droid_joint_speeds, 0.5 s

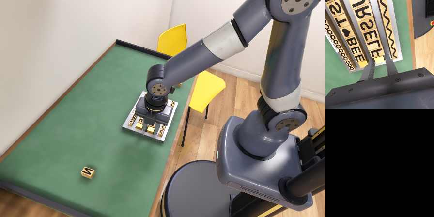R joints -16 34 102 0 43 106, 435 107 42, 0 0 -100, -100 1 0, 30. Torso joints 516. Base. Camera 351 536 627, 9 -68 -73, -94 -29 15

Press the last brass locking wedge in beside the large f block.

[0.00, -0.04, -0.01, 0.00, 0.05, 0.00, 0.76, 0.000, 0.000, 0.000, 0.000]
